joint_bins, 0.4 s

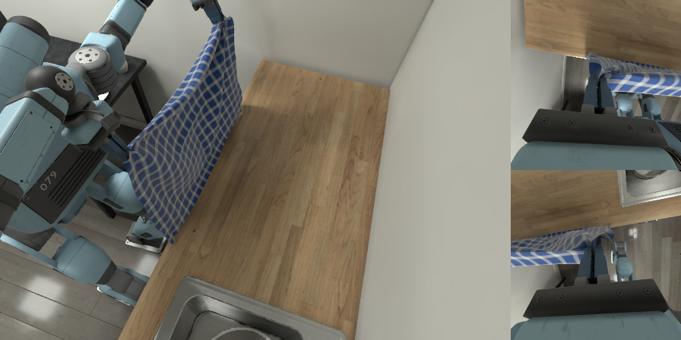R joints 127 17 -80 121 -75 95 -73, 348 1 393, 45 0 -90, 0 -100 0, 3. L joints 86 102 -45 124 104 -99 25, 348 552 392, 44 0 -90, 0 -100 0, 3. Torso joints 298. Camera 749 -289 944, -16 52 -84, 95 32 2

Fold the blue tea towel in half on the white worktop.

142 128 138 119 135 138 123 13 136 117 149 119 131 109 132 15 127
